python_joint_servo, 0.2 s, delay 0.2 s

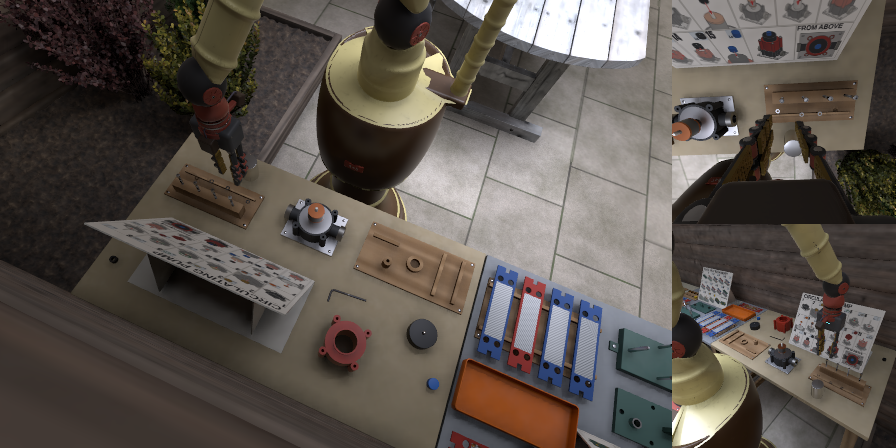R joints 31 6 35 103 2 36 -32, 444 -243 964, 1 2 -100, 0 -100 -2, 36. Torso joints 256. Base. Camera 827 124 1756, -41 -9 -91, -39 92 8
arm.servo_j([0.544, 0.101, 0.609, 1.802, 0.030, 0.629, -0.566])
arm.gripper.move(0.036)
torso.move(0.256)
base.move(0.000, 0.000, 0.000)

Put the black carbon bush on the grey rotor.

arm.servo_j([0.676, 0.307, 0.551, 1.567, 0.009, 0.710, -0.680])
